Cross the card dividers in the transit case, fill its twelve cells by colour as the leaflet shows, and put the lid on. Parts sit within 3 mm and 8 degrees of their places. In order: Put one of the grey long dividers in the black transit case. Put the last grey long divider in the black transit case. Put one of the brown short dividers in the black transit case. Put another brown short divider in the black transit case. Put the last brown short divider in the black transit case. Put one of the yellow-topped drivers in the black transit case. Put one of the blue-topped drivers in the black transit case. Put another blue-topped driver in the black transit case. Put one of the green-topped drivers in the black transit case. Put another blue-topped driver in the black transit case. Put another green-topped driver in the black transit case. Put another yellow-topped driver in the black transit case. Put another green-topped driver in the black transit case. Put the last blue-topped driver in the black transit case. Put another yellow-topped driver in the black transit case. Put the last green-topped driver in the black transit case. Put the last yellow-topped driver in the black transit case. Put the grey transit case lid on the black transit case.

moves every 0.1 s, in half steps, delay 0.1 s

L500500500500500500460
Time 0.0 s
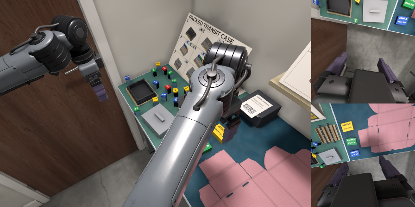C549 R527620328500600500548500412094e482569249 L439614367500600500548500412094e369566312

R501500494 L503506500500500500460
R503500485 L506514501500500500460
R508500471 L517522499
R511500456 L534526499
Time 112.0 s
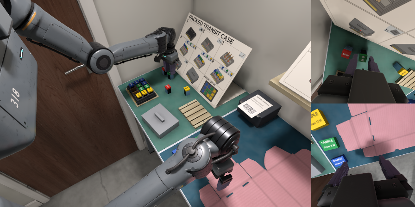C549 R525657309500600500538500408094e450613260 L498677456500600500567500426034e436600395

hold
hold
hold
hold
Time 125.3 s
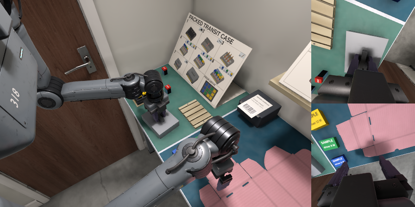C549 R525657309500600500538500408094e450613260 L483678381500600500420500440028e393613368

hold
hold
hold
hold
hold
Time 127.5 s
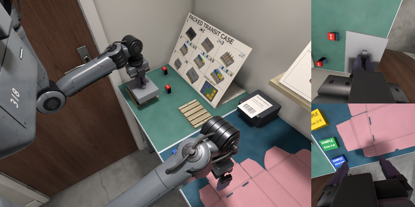C549 R525657309500600500538500408094e450613260 L462663423500600500414500450013e394613363

L483512537
L493522515500502500500
L500522503
L500516500
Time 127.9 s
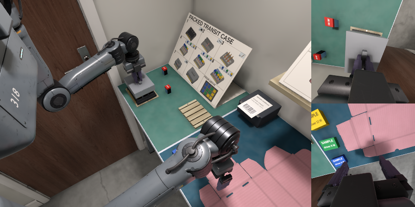C549 R525657309500600500538500408094e450613260 L458667432500600499412500452013e397613365

hold
hold
hold
L501500499
hold
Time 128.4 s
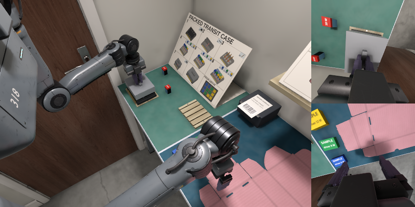C549 R525657309500600500538500408094e450613260 L458668432500600500412500452013e397613365

L500502500
L500504500
L500506500
L500508500
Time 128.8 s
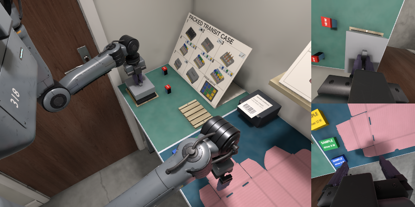C549 R525657309500600500538500408094e450613260 L458669432500600500412500452013e397613365

L500508500
L500510500
L500510500
L500510500
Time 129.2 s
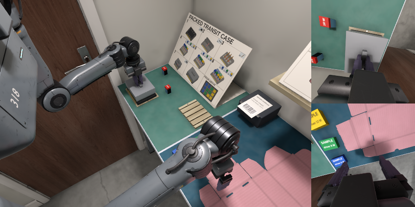C549 R525657309500600500538500408094e450613260 L458671432500600500412500452013e396613365

L500508500
L500508500
L500510500
L500510500
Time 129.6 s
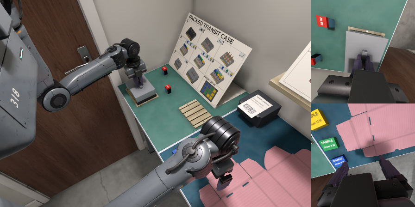C549 R525657309500600500538500408094e450613260 L458673432500600500412500452013e396613365

hold
L500504500
hold
hold
L500500500
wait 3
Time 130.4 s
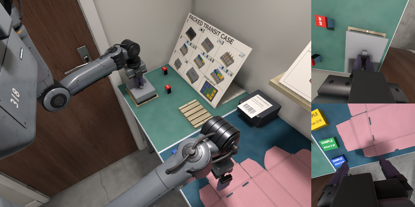C549 R525657309500600500538500408094e450613260 L458674432500600500412500452013e396613365

L500500500500500500515
hold
hold
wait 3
L500496500
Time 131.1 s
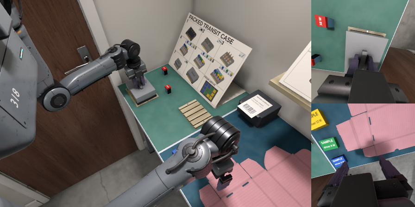C549 R525657309500600500538500408094e450613260 L458674432500600500412500452028e396613365

L499484499
L500466492500500500540
L506444475500500500540
L513432451500500500533
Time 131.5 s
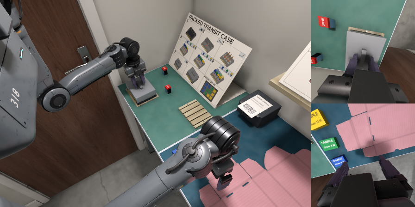C549 R525657309500600500538500408094e450613260 L458670431500600500412500452042e396613365

L519442422
L524460404
L524482404
L521496418
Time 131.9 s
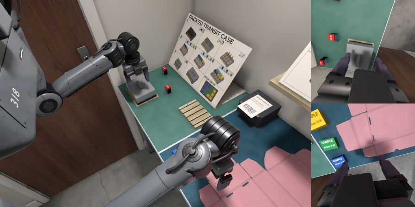C549 R525657309500600500538500408094e450613260 L462657416500600500412500452075e390612361

L512500446
L506500475
L503500492
hold
